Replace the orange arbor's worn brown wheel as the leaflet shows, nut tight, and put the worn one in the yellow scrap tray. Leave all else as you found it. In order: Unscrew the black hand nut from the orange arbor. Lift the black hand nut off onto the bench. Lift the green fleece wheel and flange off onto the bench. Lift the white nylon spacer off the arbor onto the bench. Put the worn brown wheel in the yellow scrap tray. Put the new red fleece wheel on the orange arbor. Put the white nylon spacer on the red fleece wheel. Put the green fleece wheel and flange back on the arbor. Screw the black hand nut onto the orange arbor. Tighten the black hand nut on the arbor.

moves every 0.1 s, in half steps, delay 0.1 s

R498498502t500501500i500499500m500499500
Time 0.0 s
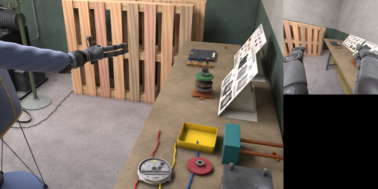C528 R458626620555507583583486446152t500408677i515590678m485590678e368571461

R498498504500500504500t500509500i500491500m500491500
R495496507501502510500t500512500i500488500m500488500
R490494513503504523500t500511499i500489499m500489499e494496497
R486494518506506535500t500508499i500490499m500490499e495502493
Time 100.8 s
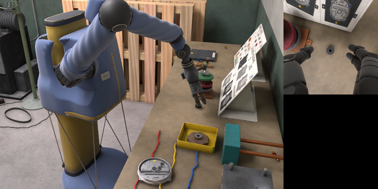C528 R574686598537593498494500400107t500434677i515564678m485563679e476563526

hold
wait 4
R500498504
hold
hold
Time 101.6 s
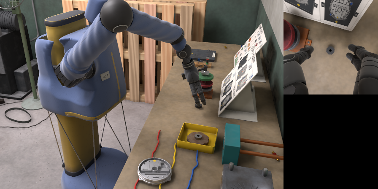C528 R574686598536593498494500400107t500434677i515564678m485563679e476563527

R500502502499500508500t500506500i500499500m500499500
R501506504500500516500t500514500i500490500m500490500
R505514505503502529500t500514500i500489500m500489500
R505520505501502538500t500508500i500489500m500489500
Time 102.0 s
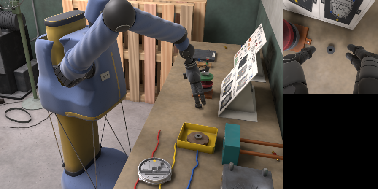C528 R575688598524597499493500400088t500446677i515556678m485556679e481564530

R505522505501502540500i500489500m500489500
R503520504502502534500t500502500i500488500m500489500e553514543
R500526502502502520500t500505500i500488500m500488500
R498530502t500511500i500488500m500488500
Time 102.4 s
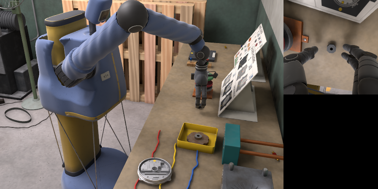C528 R575694599500600500492500400070t500450677i515543679m485543679e491567537

R498524502t500512500i500489500m500489500
R500514502t500512500i500494500m500494500
R500506504t500501499i500498499m500498499
R500502504t500506498i500494498m500493498
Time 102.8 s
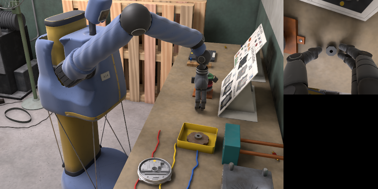C528 R575698599500600500492500400048t500463677i515534678m485533678e493569537

Rt500504500i500498500m500498500
Rt500507499i500496499m500496499
Rt500513497i500491498m500491498
Rt500500501i500501500m500501500
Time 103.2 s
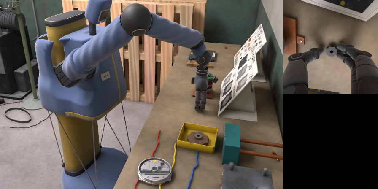C528 R575698599500600500492500400035t500470675i515528677m485527677e493569537

Rt500500501i500499501m500499501
Rt500496502i500493502m500503502
Rt500503499i500498500m500498500
Rt500512497i500494498m500491498
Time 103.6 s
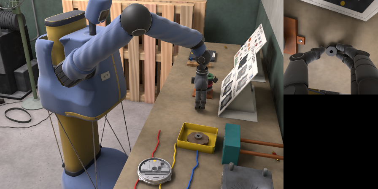C528 R575698599500600500492500400033t500470676i515524678m485528678e493569537

Rt500520494i500490496m500485496
Rt500517494i500488496m500486496
Rt500516495i500487496m500486496
R500490502m500485496
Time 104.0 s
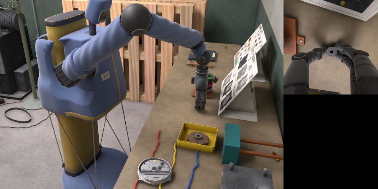C528 R575698599500600500492500400025t500476675i515523677m485524677e493569537

R500476502
R500454502500498500500t500516494
R499432506500496500500
R502410512500494502500
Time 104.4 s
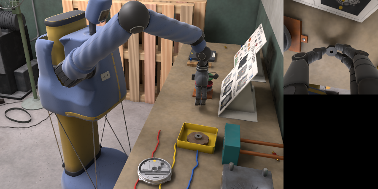C528 R575689599500600500493500400025t500476675i515522677m485524678e489565538

R506394517498492502500e471448539
R509386527498490500500e472444549
R509386537500490500500e477448554
R514392548500490502500
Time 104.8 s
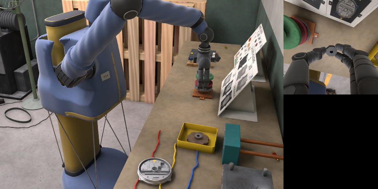C528 R576665604500600500500500400024t500476675i515522677m485524678e483552548

R519398559500490502500
R523410573500490500500
R526424584500490500500
R529452594500492500500
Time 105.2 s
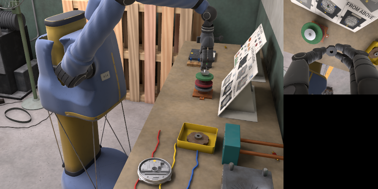C528 R582645619500600500508500400024t500476675i515522677m485524678e483544565

R530486596498492500500
R526528582500492500500
R517556559500492500500
R508558529500494500500
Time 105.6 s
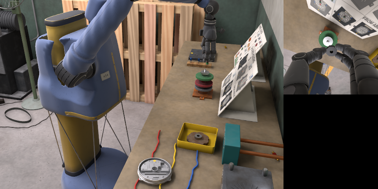C528 R587649637499600499514499401024t500476675i515522677m485524678e492547578

R500548514502496500500
R497532506502498498500
R498518502
R498506502
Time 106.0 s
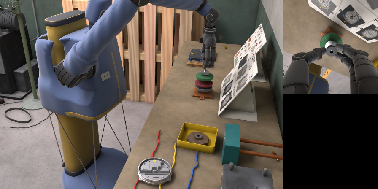C528 R588657638499600500516500401024t500476675i515522677m485524678e496550576

hold
hold
hold
R500500502
R500504504
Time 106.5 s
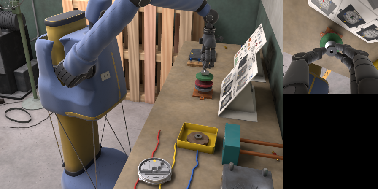C528 R588658638500600500516500401024t500476675i515522677m485524678e496551575

R500508504
R500508504
R500508502
R498508502
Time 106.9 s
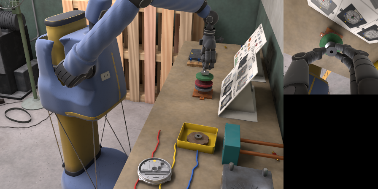C528 R588659638500600500516500401024t500476675i515522677m485524678e496551575

R500498502
hold
hold
R500496504
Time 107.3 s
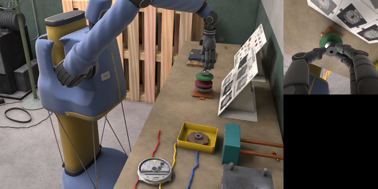C528 R588660638500600500516500401024t500476675i515522677m485524678e496552575

hold
Ri500489497m500485495
hold
R498500502
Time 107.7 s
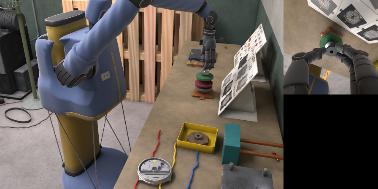C528 R588659638500600500516500401024t500476675i515522677m485524678e496551575

R498502502
hold
hold
hold
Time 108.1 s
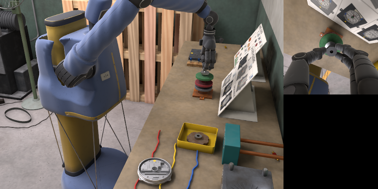C528 R588660638500600500516500401024t500476675i515522677m485524678e497552575

R500500504
hold
R500502504
hold
R500502502
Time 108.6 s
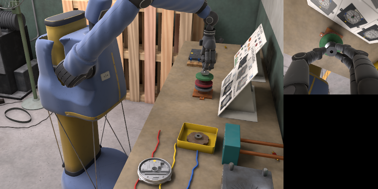C528 R588660638500600500516500401024t500476675i515522677m485524678e497552575

hold
R500500504
R500500504
R500502504
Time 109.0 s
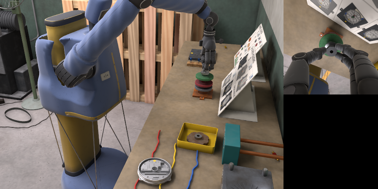C528 R588661638500600500516500401024t500476675i515522677m485524678e497552574

hold
R500500502
R500500502
R500502504
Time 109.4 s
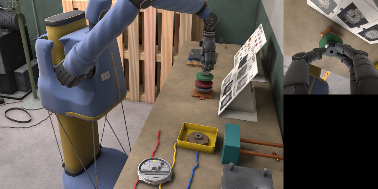C528 R588661638500600500516500401024t500476675i515522677m485524678e497552574

hold
R500500504
R500500504
hold
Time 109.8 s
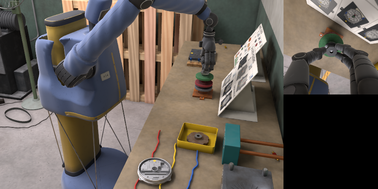C528 R588662638500600500516500401024t500476675i515522677m485524678e498553574

R500502504
hold
R500500502
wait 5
R498496504
R500498504
hold
R500500504
R498502502
hold
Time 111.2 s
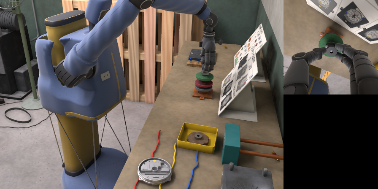C528 R588662638500600500516500401024t500476675i515522677m485524678e497553574

R500502504
R501498504
hold
R500498502
R500496500
R502496502
R500498504
hold
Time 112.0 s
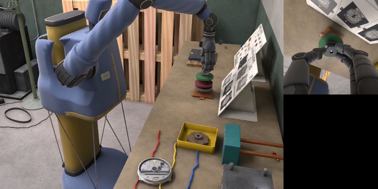C528 R588662638500600500516500401024t500476676i515522677m485524678e497553574

R500500504
R500502504
R500502502
hold
R498500502
R498498504
hold
R498500504
R498502504
hold
R498502502
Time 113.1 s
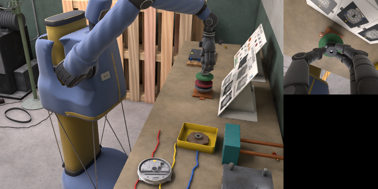C528 R588662638500600500516500401024t500476675i515522677m485524678e497553574

R495500505
R497498506
hold
R500502504
hold
R500502504
R497502506
R499500506
R501498504
R500500504
hold
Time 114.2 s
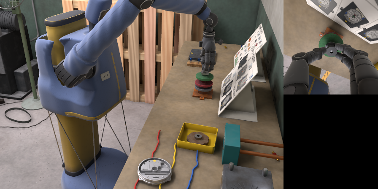C528 R588662638500600500516500401024t500476675i515522677m485524678e498553574

R500502502
hold
R499500506
R503498506
R500500504
R498500502
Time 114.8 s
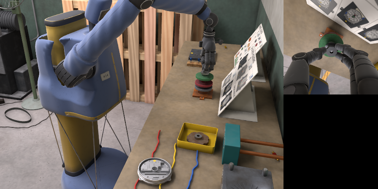C528 R588662638500600500516500401024t500476675i515522677m485524678e498553574

hold
R498502502
hold
R500502504
R501500504
R504500502
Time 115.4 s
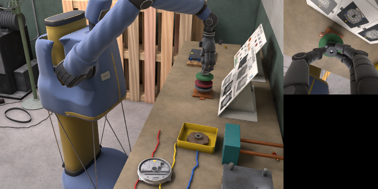C528 R588662638500600500516500401024t500476675i515522677m485524678e498553574

R503498504
R504496502
R500496500
R500498500i500491497
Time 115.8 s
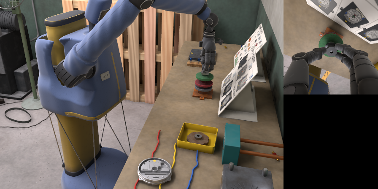C528 R588662638499600500516500401024t500476676i515522677m485524678e498553574

R500500500
R500502502
hold
R500502500
R502500500
R502498500
R500498500
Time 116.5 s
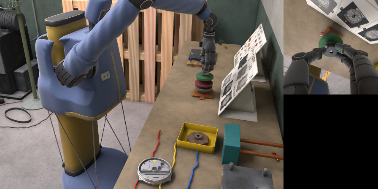C528 R588662638499600500516500401024t500476676i515522677m485523677e498553574

R498500502
hold
R498502502
R500502502
R498500498
R498498498
R498498498
R496496498
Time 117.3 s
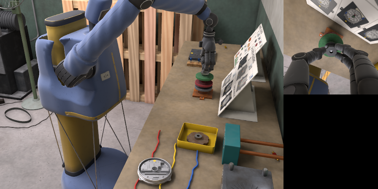C528 R588662638500600500517500401024t500475676i515522677m485523677e497553573

R496496500
R498498502
R498500502
hold
R498502502
hold
R496502500
R494500497
R496498501
R498498504
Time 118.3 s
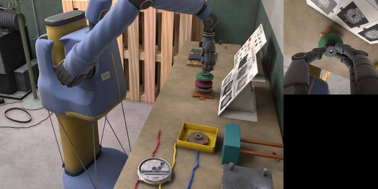C528 R588662638500600500516500401024t500476676i515522677m485523677e497553573

R498500504
hold
R498502504
hold
R496500503
R495498505
R498500504
R500500504
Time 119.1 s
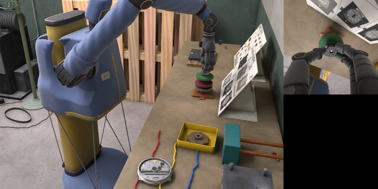C528 R588662638500600500516500401024t500476675i515522677m485524678e497553574

R500502504
hold
R498502504
R497500506
hold
R500500504
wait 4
R499498508
R499498506
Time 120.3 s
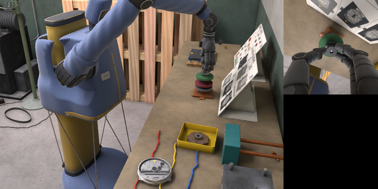C528 R588662638500600500516500401024t500477675i515523677m485524678e498553574

R500500504
hold
R498502502
hold
R499500506
R501498508
R499498508
R501496508
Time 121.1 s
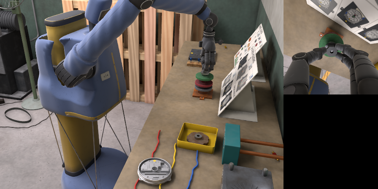C528 R588662638500600500516500401024t500477675i515523677m485525678e498553574

R499496506
R500498504m500483494
R500498502
R500500502
R500502504
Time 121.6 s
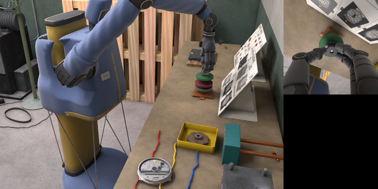C528 R588662638500600500516500401024t500477675i515523677m485524678e498553574

R500502504
hold
R500502502
R498500502
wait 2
R500498500
R502498500
hold
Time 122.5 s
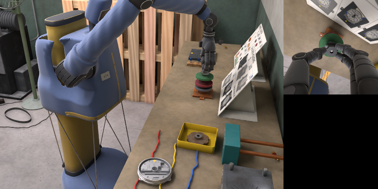C528 R588662638500600500516500401024t500476675i515522677m485524677e498553574

R502496500
R500494498
R500496500
R498498502t500518493i500492498m500485495
R498500502
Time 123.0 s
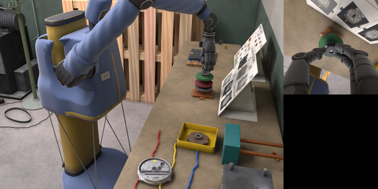C528 R588662638500600500516500401024t500476676i515522677m485523677e498553574

R498502502
hold
R500502500
R502500498
R500498498
R498500500
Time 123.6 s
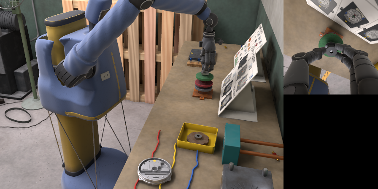C528 R588662638500600500516500401024t500476676i515522677m485523677e498553574

R498500502
R498502502
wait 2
R498500498
R498498498
R500500500
R500500502
R500502502
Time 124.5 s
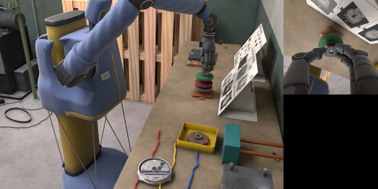C528 R588662638500600500516500401024t500476676i515522677m485523677e498553574

hold
R500502500
R498500498
R498498500
R498500502
hold
R498502502
hold
R496500500
hold
R498500500
R500500502
hold
